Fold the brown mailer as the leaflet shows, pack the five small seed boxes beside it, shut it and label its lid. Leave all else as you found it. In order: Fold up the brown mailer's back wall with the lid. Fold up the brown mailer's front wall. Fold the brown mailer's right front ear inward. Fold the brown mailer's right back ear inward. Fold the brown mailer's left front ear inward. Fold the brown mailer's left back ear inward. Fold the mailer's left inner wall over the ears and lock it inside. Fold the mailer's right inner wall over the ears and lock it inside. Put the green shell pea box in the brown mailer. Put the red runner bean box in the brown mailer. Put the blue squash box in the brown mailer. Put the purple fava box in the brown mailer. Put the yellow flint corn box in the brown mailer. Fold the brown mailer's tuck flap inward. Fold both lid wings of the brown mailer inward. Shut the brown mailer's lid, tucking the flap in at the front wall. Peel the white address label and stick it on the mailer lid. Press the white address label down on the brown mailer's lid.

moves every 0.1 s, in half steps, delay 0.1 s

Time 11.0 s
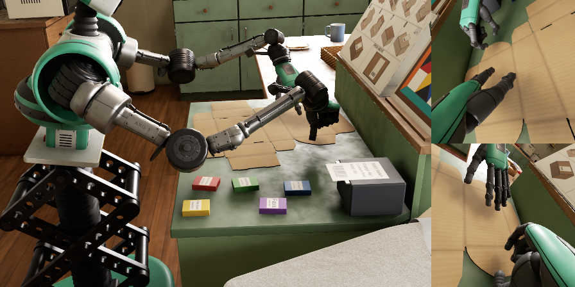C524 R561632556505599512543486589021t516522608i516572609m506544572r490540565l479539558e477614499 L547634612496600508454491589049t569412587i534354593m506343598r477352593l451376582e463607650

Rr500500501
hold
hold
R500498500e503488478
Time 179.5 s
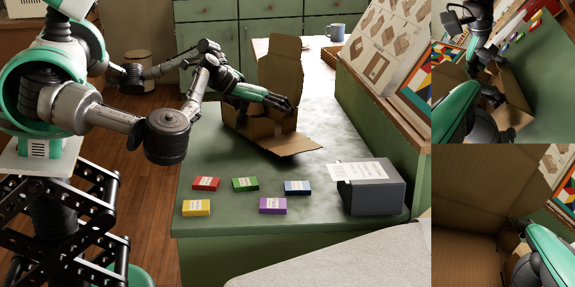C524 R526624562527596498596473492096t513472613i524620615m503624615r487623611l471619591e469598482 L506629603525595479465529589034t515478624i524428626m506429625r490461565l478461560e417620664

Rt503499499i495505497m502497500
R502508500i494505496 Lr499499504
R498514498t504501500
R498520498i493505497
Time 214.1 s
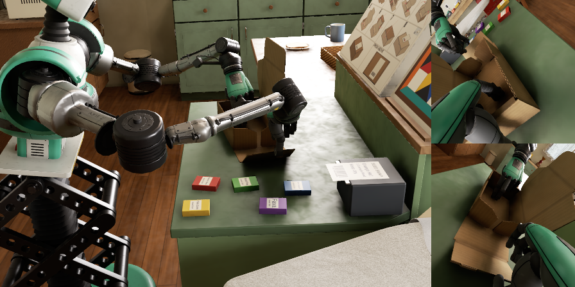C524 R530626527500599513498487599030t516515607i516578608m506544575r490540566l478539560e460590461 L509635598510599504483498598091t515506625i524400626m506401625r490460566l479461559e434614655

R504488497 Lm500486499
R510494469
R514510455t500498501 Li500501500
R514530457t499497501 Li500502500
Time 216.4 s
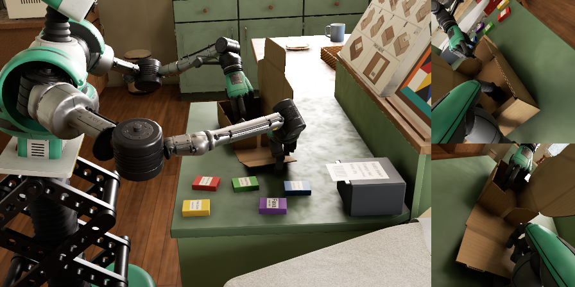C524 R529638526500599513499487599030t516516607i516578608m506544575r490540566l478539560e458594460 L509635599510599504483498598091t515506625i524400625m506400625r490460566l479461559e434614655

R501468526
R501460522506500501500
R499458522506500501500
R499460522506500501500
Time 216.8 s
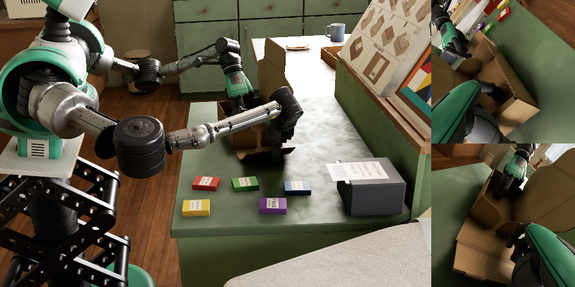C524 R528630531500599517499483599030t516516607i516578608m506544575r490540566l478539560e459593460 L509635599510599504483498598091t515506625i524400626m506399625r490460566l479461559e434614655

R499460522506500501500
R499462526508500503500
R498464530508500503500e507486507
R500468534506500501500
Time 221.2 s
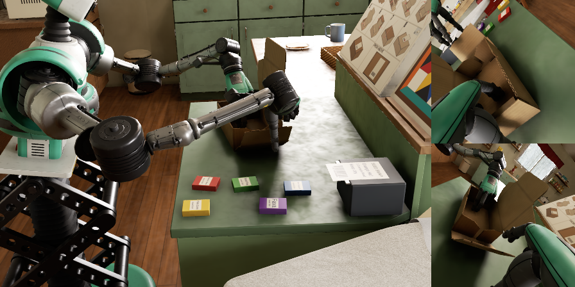C524 R529612519505595531511469594096t515490624i523604625m506604625r490540566l478539560e452589451 L509635598510599503483499599090t515506625i524400626m506401625r490460567l479461559e434615655

R498508482502500496500t500515503i500492502m500492501r500500498l501500498
R500510482502500496500t500503500i500497500m500495500r500500501l501500500 Lm500493501
R500510482502500496500t500503501i500498500m500498500r500499500l500500499 Lm500492501
R500510482501500496500t501515502i500493501m500493500r500500498l500501498
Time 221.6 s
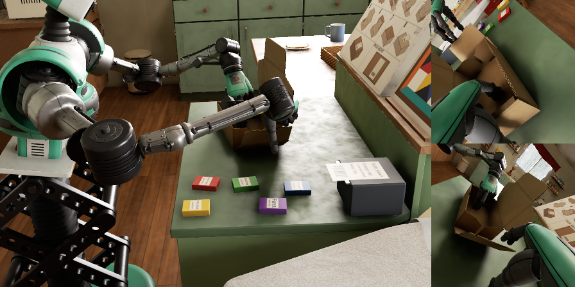C524 R528613516508594533511466594084t515499625i523596626m506598626r490540565l479539559e449589448 L509635598510599503483498599091t515506625i523400625m506401625r490460567l479461559e434614655

R500510482501500496500t500498499i500499499m500496500r500500501l500500501 Lr500500499
R500508484502502496500i500500499m500496500r500500501l500500501
R500510482502502496500t500493498i500501499m500496500 Li500502500m500491501
R500510484502500496500t500499499i500497500
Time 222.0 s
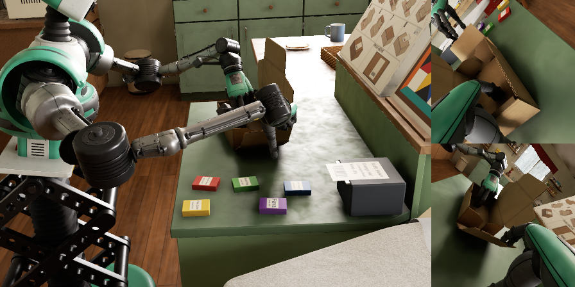C524 R527615512512593534511465593080t515499625i523595626m506593626r490540566l479539559e446590446 L509635598510599503483498599091t515506625i523400625m506401625r490460566l479461559e434614655

R500510484502500496500t500504500m500495500
R500510484t500507500i500497500
R500512486502500498500t500505500i500497500m500495500
R502512488502500496500i500497500
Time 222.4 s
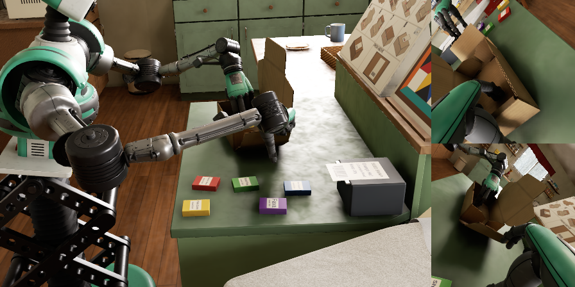C524 R526616509514593535510463593070t515504625i523591626m506588626r490540566l478539559e443590444 L509635598510599503483498599091t515506625i523400625m506401625r490460566l479461559e434614655

R501514490t500504500i501495500m500495500 Lm501490501
R501514492500502498500t500502500i501497500 Li500502501
R501514494500502498500t500504500i500495500m500495500
R502516498500500498500t500508500 Lm500490501
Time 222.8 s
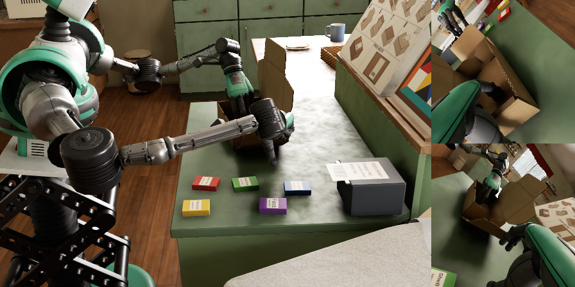C524 R526618507517592536510462592062t515507625i524586626m506582626r490540566l478539559e441590442 L509635598510599503483498599091t515506625i524400625m507400625r490460566l479461559e434614655

R504518502t500509500i500494500m500494500
R503522508t500503500
R502524512t500503500i500496500m500495500 Lm500490501
R502524518t500504500i500495500
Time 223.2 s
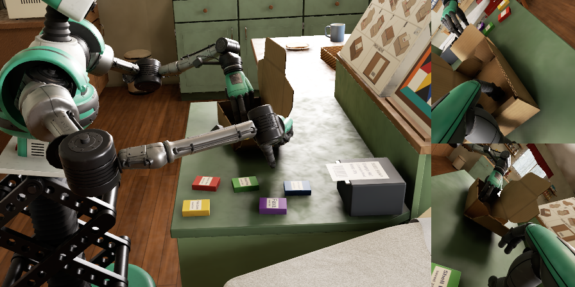C524 R525622508518592536509462592048t515515625i524580626m506576626r490540566l478539559e440591442 L509635598510599503483498599091t515506625i524400626m506400625r490460566l479461559e434614655

R501520524502500500500i500495500 Lm500489501
R497516536506498499500t500505499i500497499m500497499
R496512548508494499500t500509498i499496499m500496498r500500499l500500499 Lm500489500
R495504552512490500500t500506499m500498499e515510512
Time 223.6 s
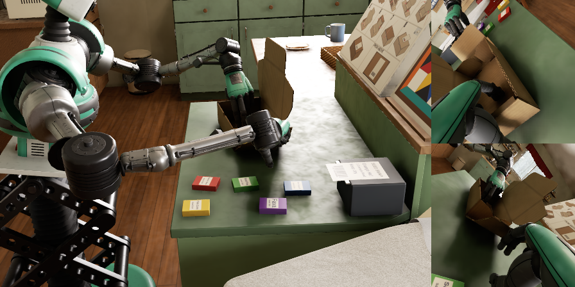C524 R524625514518590539508460591038t515521624i524574625m506572625r490540566l478539559e441593443 L509635598510599503483498599091t515506625i524400626m506400625r490459566l479461559e434614655

R497496552516486498500t500498500i500501500m500503500r500501500l501500500e518512516
R500490550520482499500t500493501i501503501m500506501r500500501e523518523 Lr500500501
R500486548524478499500 Lm500489500
R500488548524476499500t500495500i500503500m500505501 Li501502500r500501501
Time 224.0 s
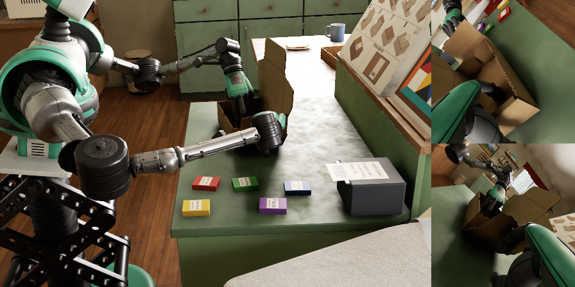C524 R523623526514585551497449586040t515520624i524575626m506575625r490540566l479539559e444596446 L509635598510599503483498598091t515506625i523400626m506400625r490459566l479461559e434614655

R502494551522478501500
R501498555520480501500m501504500
R499500556518482502500i500501500 Lm500488500
R497500556514484502500
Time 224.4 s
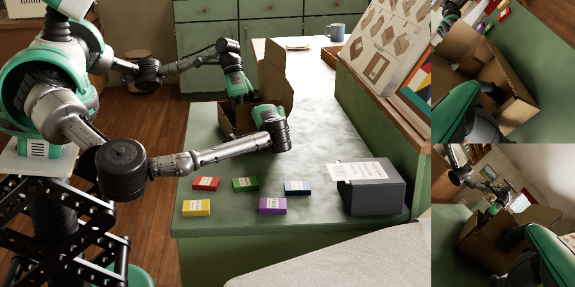C524 R522620537505575566484436575046t515516624i523577625m506579625r490540566l479539559e451602454 L509635598510599504483498598091t515506625i524400625m507400625r490460566l479461559e434614655

R497500554510486501500m500499500
R497498556506492501500
R495500556i501507501
R497504542i501511502m500499500 Li500501501
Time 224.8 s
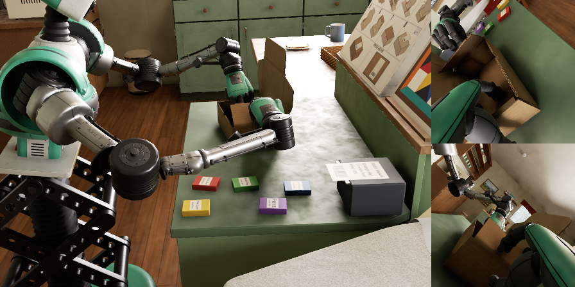C524 R520619547499570571479430569045t515516624i523573624m507579625r490540566l479539559e455605461 L509635598510599504483498598090t515506625i524400625m507401625r490460567l479461559e434614655

R502506516i501506501 Lm500487500
hold
Ri500501500 Lm500487500
R504506501i500499500 Li501501500r500500499
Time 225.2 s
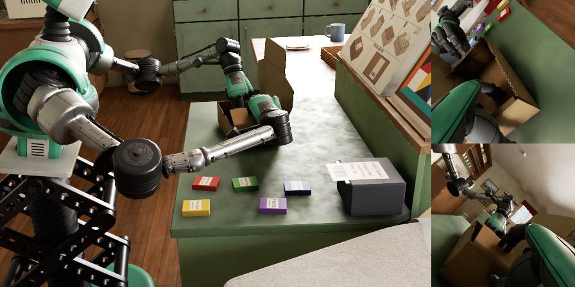C524 R519619551499571571479431569049t515516624i524581626m507579625r490540566l479539559e456606463 L509635598509599504483498599091t515506625i523400626m506400625r490460567l479461559e434614655

R501512504492500499500i500498500
R499518508484502498500m500498500
R497516510474502497500t500503500
R495512509468500496500t500507499i499497499m500497499r500500499l500500499
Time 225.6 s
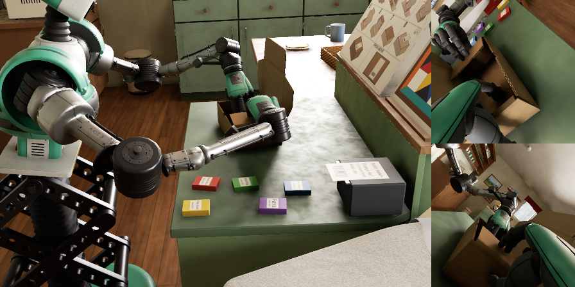C524 R519621552500576565479436574048t515516624i524580626m506578625r490540566l479539559e456605462 L509635599510599503483498598091t515506625i524400626m507400625r490459566l479461559e434614655

R495510509467500494500r500501498l500500498 Lr500501500
R495512509467502494500t500506500i500497500m500496500
R495512507467502494500t501505500r500500498
R497514506466504496500t503506500i500498500m500497500
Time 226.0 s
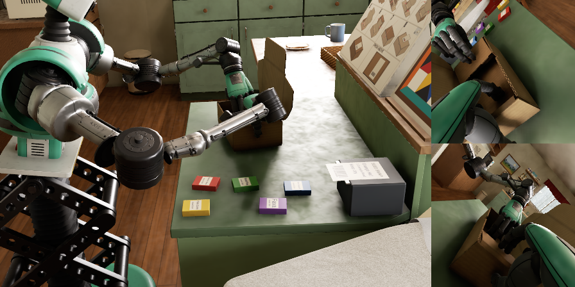C524 R517623553505589545477457587041t513520624i523577625m506575625r490541564l479539557e458600462 L509635598510599504483498598091t515506625i524400626m507400625r490460566l479461559e434614655

R499516506466504496500t504506500i500497500m500497500 Li500501500m499486500
R501514504468504496500m500497500 Lm499486499
R501514504470504496500t503506499i500497500m500497500
R502514502476502497500t502506499i500497500m500496500
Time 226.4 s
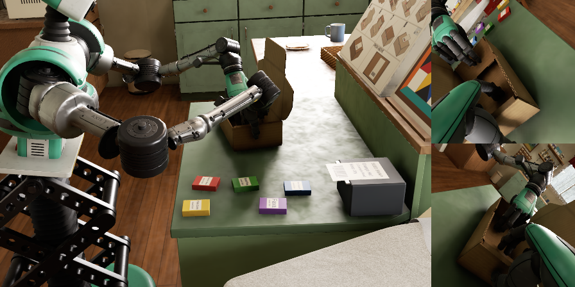C524 R517625553510597523479479596035t515523624i523574625m506572625r490540563l479539557e460594463 L509635598510599504483498599091t515506625i524400625m506400625r490460566l479461559e434614655

R502510502486502498500t501506499 Li501501500r500501501
R502506500494500499500t501507499i500497499m500496499
R502506500t501509498i500497499m500496499l500501499
Rt502509498i500497499m500495499r500501499 Li501502500
